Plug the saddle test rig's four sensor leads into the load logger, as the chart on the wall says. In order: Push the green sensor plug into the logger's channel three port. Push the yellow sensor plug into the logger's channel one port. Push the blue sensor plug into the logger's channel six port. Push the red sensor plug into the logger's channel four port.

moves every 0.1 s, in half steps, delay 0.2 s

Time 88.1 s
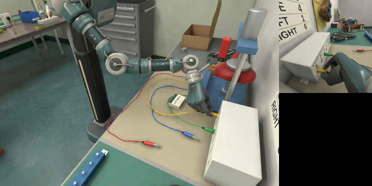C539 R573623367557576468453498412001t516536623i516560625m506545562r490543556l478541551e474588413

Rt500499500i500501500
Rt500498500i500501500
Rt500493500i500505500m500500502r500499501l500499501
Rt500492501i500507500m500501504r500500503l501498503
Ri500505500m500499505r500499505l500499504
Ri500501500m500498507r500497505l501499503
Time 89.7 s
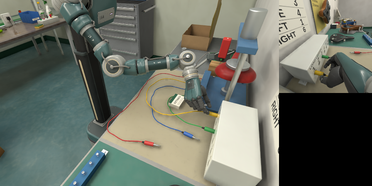C539 R566617368557576468452499412015t515526624i516568625m506544573r490541565l479539559e467591410

R399512454498510498500e416526471
R409526462
R424540469500504500500
R447542479500504500500
R467534488
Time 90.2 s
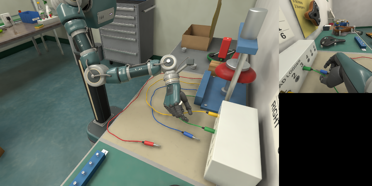C539 R544619357556575464447499416015t515526624i516568625m506544574r490541565l479539559e450597404

R486520497
hold
hold
hold
R512512495
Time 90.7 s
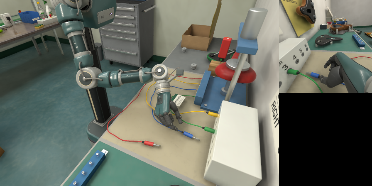C539 R537627354555575463445499416015t515526624i516568625m506544574r490541566l479539559e442599404

R523524487
R529532484
R529532488
R524530495
R516522497
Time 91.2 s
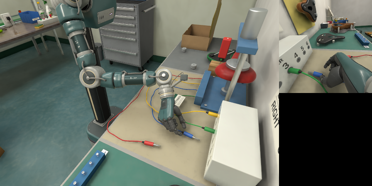C539 R541632351555575463445499416015t515526624i516568625m506544574r490541566l479539559e446599404

R508512500
hold
hold
Rt498499500i499500500
hold
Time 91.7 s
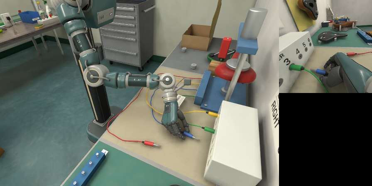C539 R544636350555575463445499416014t516526624i515568625m506544574r490541566l479539559e450598406

Rt499505500i500496500
hold
Ri500495500
Rt499505500i500495500
Rt499505500i500495500
Ri500495500
Rt498505500i500494500
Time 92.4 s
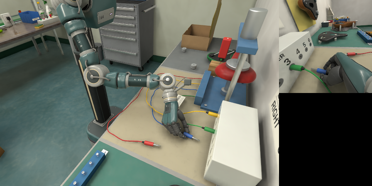C539 R544636350555575463445499416006t516532625i516562626m506544574r490541566l479539559e450598405

Rt499505499i501495499
Rt500512496i502488496m500500498r500500498l500501499
Rt500520493i503481493m500500497r500500497l500500497
Rt500521493i503480493l501500497
Rm500500497r500500497l501500497
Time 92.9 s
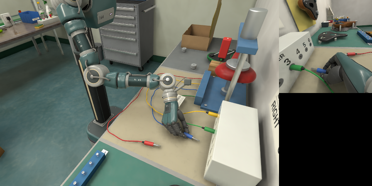C539 R544636350555575463445499416003t517534625i516560626m506544573r490541565l479539559e450598405

Rm500500497r500500497l501501497
Rm500500497
Rm500500497r500500497l500500498
R496500500m500500497l500500498
R494488492500500502500
R489472481m500500497r500501498l500501498e493490478
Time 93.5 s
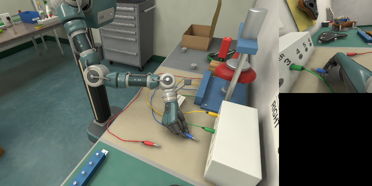C539 R545636350555575463445499416002t516535625i516559626m507544568r490541559l479540554e450598405

R482456461500498500500t501518494i503483494m500500497e482484465
R474452443500494500500t501512496i502488496r499501498
R465458422500490500500t501510497i502490497m500501498r499501499l500501499
R464468410500486500500
R468476412500486500500t501511497r500501500l500501500
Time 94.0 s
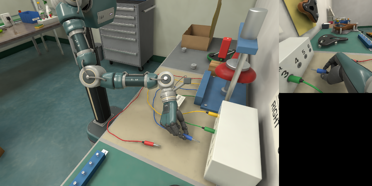C539 R541629343555575464447498415002t515535625i516560626m507544564r490542557l479540552e447595400

R481482423500488500500e481474459
R501488448e504476472
R518494471
R518496493t501512496i501489496
R508496501498500500500t501511497i501490497
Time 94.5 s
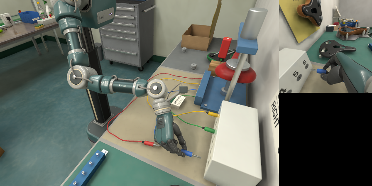C539 R536624323558576470455499411003t515534625i516560626m507545563r490542557l478542551e441590390

R498498502
hold
hold
R502500502500504500500
R506502502500508498500
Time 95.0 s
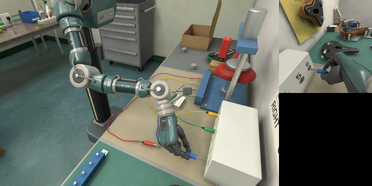C539 R538624321558576469455498411003t515534625i516560626m507545563r490542557l478542551e444589389

R510502499500510498500
R510500497500508500500
R510498495
R510498497
R512496497498498500500
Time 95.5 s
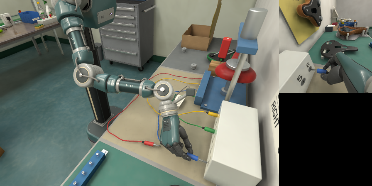C539 R540624320557575466450498413003t515534625i516560626m507545563r490542557l478542551e448588391

R510496497498496500500
R506498498500496500500
hold
hold
hold
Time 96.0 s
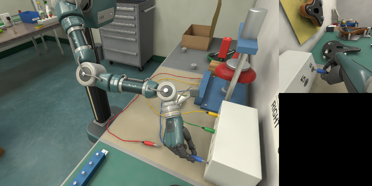C539 R542624319557575467452498413003t515534625i516560626m507545563r490542557l478542551e450587390

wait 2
R502498502t502515495i502485495m500499501
R506498502t503520493i503481493
R508496501m499500500
R510496499t504523492i504477491m500500499r500501499
R514494499t505526489i505474488
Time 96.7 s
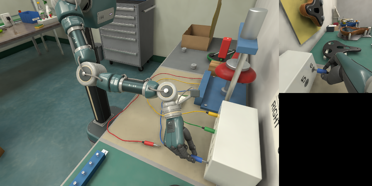C539 R543624319557575467452498412002t514535625i515560626m507544564r490542557l478542551e451587390

R518496499t506530487i506471486
R522498499t505533485i506468484
R522500499t506536482i507465481
R528498496t507537481i508464480
R530498496
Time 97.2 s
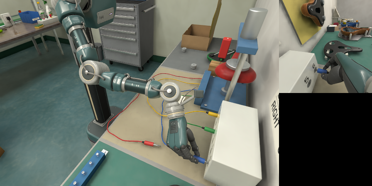C539 R545624318556576467451498413001t513536625i516559626m507545563r490543556l478542551e454585391

R528500496t508536482
hold
R518504501
hold
R512502505
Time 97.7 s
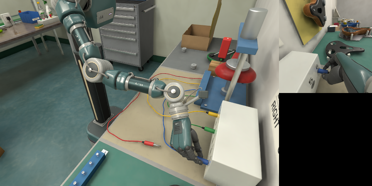C539 R548623316556576466451498413001t510536624i516559626m507545563r490543556l478542551e458583391

R514502503
R518502503
R518502501
hold
hold
R504502504
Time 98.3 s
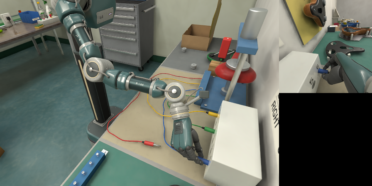C539 R548623316556576466451498413001t510536624i516559626m507545563r490543556l478542551e459583391

R496500504
R494500502
hold
hold
hold
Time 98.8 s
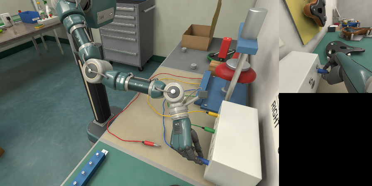C539 R548623316557575467451498413001t511536624i516559626m507545563r490543556l478542551e457584391

Rt504520493i504480493
Rt499500500i500500501
Rt500499500i499501500
Rt499498500i498501499
Ri499501499
Rt500498499i499502499
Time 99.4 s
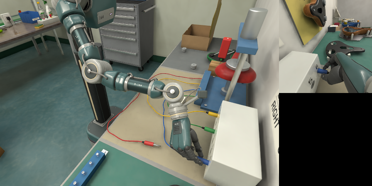C539 R548623316557575467452498412004t511533625i516561626m507545563r490543556l478542551e457584391

R498498504t502492499i499508499m500500503r500498503l500499501
Rt503491500i500509499m500499504r500499503l501498505
Rt503494500i500506499m500499508r500498507l500499504
Ri500501500l500499503
Ri500498500m499500506r500500504l500500502
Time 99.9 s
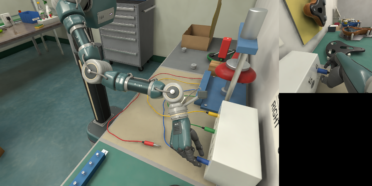C539 R547624317557575467452498412015t513526624i515569625m507544566r490542559l479540554e457584391

Rm500500502r500500502
R496492504m500500502r500500502l500500502
R492484506m500500502
R479472513500498500500l500500502
R461462522500496500500r500499501e447512485
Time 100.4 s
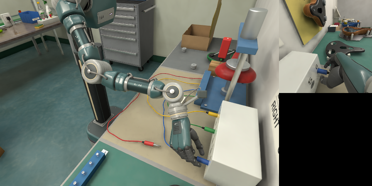C539 R547623317557575467452498412015t514525624i515569625m507543572r490541565l478540557e456584391

R436466534500494500500l501500501e417520483
R417482545498488500500e389526489
R401502554500484500500l501499501e371526494
R397508556500482500500e364516496
R397510557500482500500e364502498
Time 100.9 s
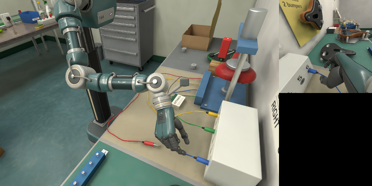C539 R533617324559575470457498410015t514525624i515568625m506543574r490540566l479540559e440589388

R397510557500482500500e366488500
R403516554500484500500e374480506
R413530550500488500500e393480513
R432540540e419486517
R454540527500498500500
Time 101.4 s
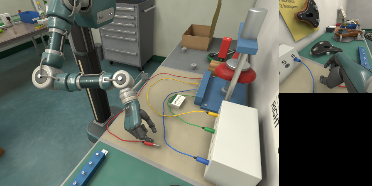C539 R508620338562575479470498405015t514525624i515568625m506543574r490540566l479539560e406589388

R475528516
hold
R498502502
hold
hold
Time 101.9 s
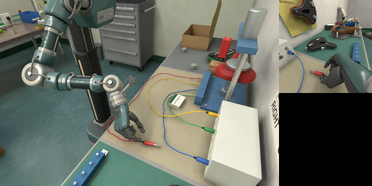C539 R500627343563575480472498404015t514525624i515568625m506543574r490540566l479539560e395587392

R508508498
R516518495
R522530493
R520534495
R512532497
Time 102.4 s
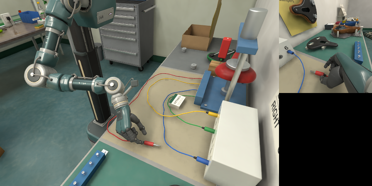C539 R502630342563575480472499404015t514525624i515568625m506543574r490540566l479539560e397588392

R504526500
R500514500
hold
hold
Rt499501500i500499500
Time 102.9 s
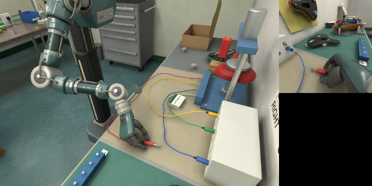C539 R504636341563575480472498404015t516525624i515568625m506543574r490540566l479539560e400592394

R500502504500500500500t499503500i500497500
hold
Rt499503500i500496500
R498502502t499503500i500496500
Rt499503500
Rt499504500i500496500
Ri500496500
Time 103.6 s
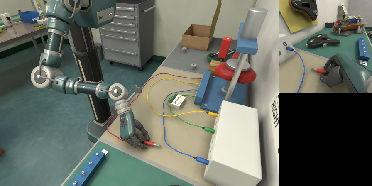C539 R504636341563575481472499404011t516528624i515565625m506543574r490540566l479539560e400592394

Rt498504500i500496500
Rt498504500i500495500
Rt498504500i500495500
Rt499503499i500497499
Rt500509497i502491497m500500498r500500498l500501498
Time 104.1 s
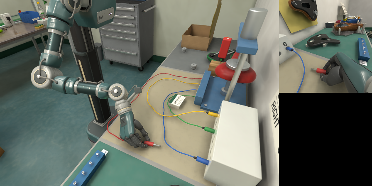C539 R504636341563575481472498404005t516532625i516561626m506543574r490540566l479539560e400592394

Rt500515494i502485494m500500497r500500497l500500497
Rt500517494i503484494l501500497
Rt500517494i503484494m500500497r500500497l501500497
Rm500500497r500500497
Rm500500497l500500498
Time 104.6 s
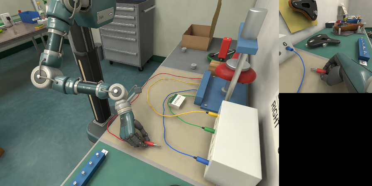C539 R504636341563575481472498404002t516533624i516559625m506543571r490540563l479539557e400592394

Rm500500497r500500497l500500498
hold
R498492502m500500497r500501497l500501498
R498474502e495488486
R504448502t501514496i501486495m500500497l500501498e497482478
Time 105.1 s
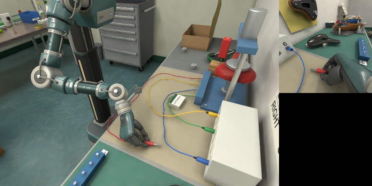C539 R504636341563575481472499404002t517534624i517559625m506544567r491540559l479539554e400592394

R512424503t502508498i500491497r499501498e506480474
R536426504500504500500t502507499i500493498m500501498l500501499e535496482
R568446504500510500500r499502499e578516493
R594474504500512500500t502508498e613530505
R606488503500514502500e625526512
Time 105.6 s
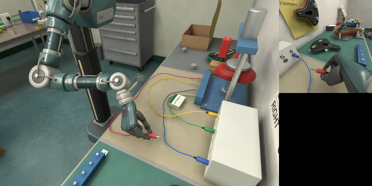C539 R511622341562575479469499405004t516533625i516559625m507544563r490541556l478541551e407591390

R607494505500514500500e629518516
R607494505500514500500e629506520
R599500506500512500500t501509497i502491497e618498521
R584506505500510500500t501511496i502489496e599492520
R563516506500508500500t501513496i502487496e573492517
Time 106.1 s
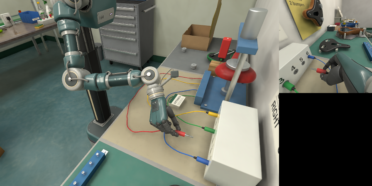C539 R535620341559576472459499409004t517533624i516559626m507545563r490542556l478541551e432595393

R542520505t501515495i502486495
R524516506t501509497i501492497r500501499
Rt501507498i501493498
hold
R498498502
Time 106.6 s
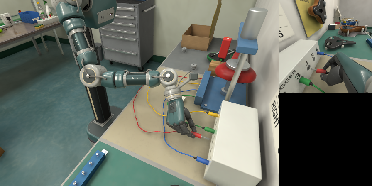C539 R548624342558576470455499411003t516533624i516559625m507545563r490543556l478541551e450593398

Rr500500501
R500500502
R504498500498502498500
R510496497498504498500
R514496495500504500500
R514498495
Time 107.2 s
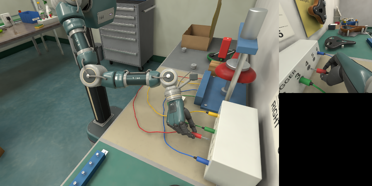C539 R548624341558575469455498411004t517533624i516559626m507545563r490543557l478541551e450593398

R514498493500500500500
R514498495
R510498497500498500500
hold
hold
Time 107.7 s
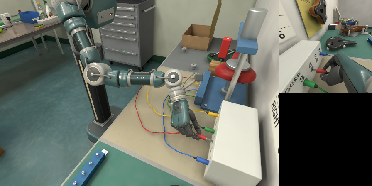C539 R552624339558575468453498411004t517533624i516559626m507545563r490543557l478541551e455591398

hold
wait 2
R502498502t501509498i501491497m500500501
R504496502t501515496i502485495
R508496501t502516495i503484494
R510496499t503520493i504480492m500500499r500500499
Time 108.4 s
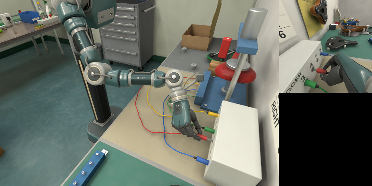C539 R552624339558575469454499411004t516533624i516559626m507545563r490543557l478541551e455591398

R514496499t503523491i504477490
R518496499t503526489i504474487
R520496499t504529487i503470485
R524496498t505532484i504468482m500501500
R528498498t507534483i506467482
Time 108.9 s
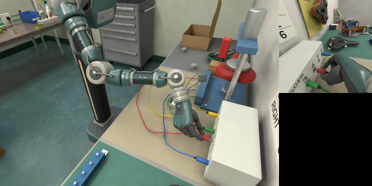C539 R554624338557576469454498411002t516534624i519558625m507544563r490543556l478541551e458590398

R530500496
R524498498i507467482
R516498503
Rt505532484
hold
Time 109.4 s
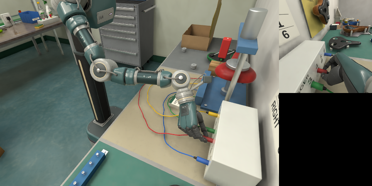C539 R558624337557576468453498412001t515536624i516559625m507545563r490543556l478541551e462587399

hold
R502498504
R494498504
hold
hold
R500498506
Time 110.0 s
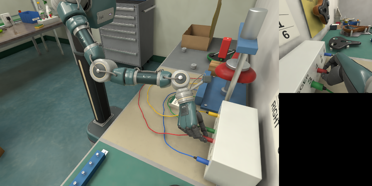C539 R557624337558575468454498411001t515536624i516559625m507545563r490543556l478541551e462588399

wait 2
Rt502517494i503482493
Rt499500500i500499500
R498498504t500499500i500501500
Rt500499500i500501500
Rt500498499i500501499
